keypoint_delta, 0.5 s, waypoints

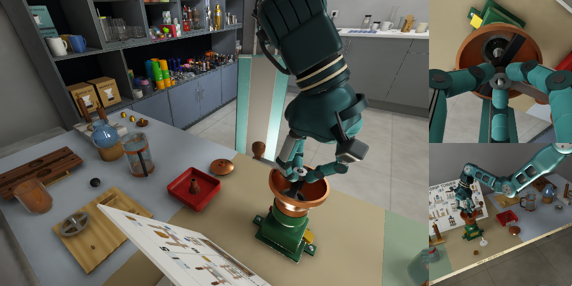R 145 245 262, -3 100 4, -81 -5 58, 17, tips 0 -16 151, 14 8 151, -16 10 152. Base. Camera 447, -2 56 83, 100 3 0

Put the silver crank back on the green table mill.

R500503500496500501503500496t500499500i501500500m499500500 B500500500
